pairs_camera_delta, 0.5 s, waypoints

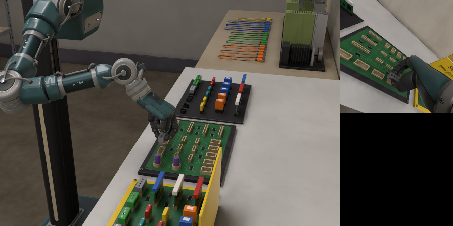R -21 63 1299, 0 90 44, 97 11 -23, 13, tips 15 33 124, 24 60 125, 6 61 125, -10 42 56, -22 41 51. Base. Camera 697, 0 -90 -44

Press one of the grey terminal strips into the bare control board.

position x=-4 y=+20 z=-7 rotation rx=-0.3 ry=+0.1 rz=+0.1 grip=-12 thumb thumb_x=+2 thumb_y=+16 thumb_z=-5 index index_x=-2 index_y=-8 index_z=-3 middle middle_x=+0 middle_y=-8 middle_z=-3 ring ring_x=+0 ring_y=+0 ring_z=+0 little little_x=+1 little_y=-1 little_z=+1 | base forward=+0 left=+0 turn_left=+0.0
